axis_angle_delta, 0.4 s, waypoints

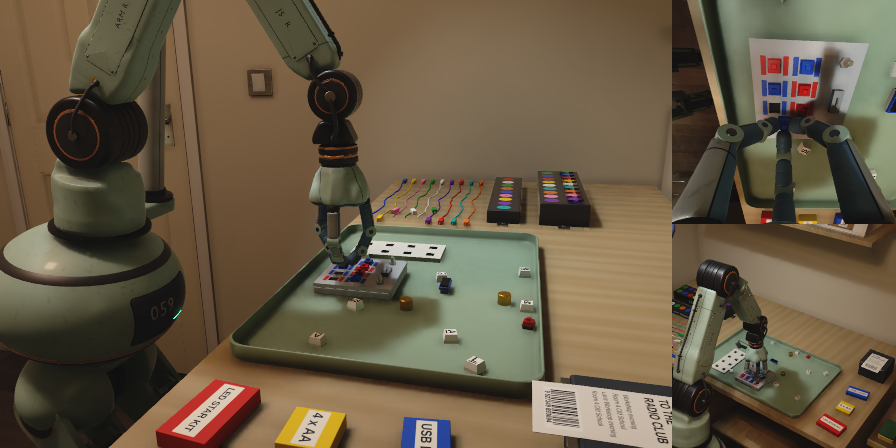R 370 42 57, 1 -1 -100, 89 -46 1, 7, tips 0 -14 146, 11 8 146, -6 3 143. Base. Camera 644 -768 352, -32 91 -27, 95 32 -4

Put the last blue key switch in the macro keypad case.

position: -1.2 0.9 -0.2; rotation: 0.15 0.22 -0.96 2.2; gripper: 0.0; thumb: 0.0 0.5 -0.2; index: -0.3 -0.8 -0.3; middle: 0.0 0.0 0.0
base: 0.0 0.0 0.0
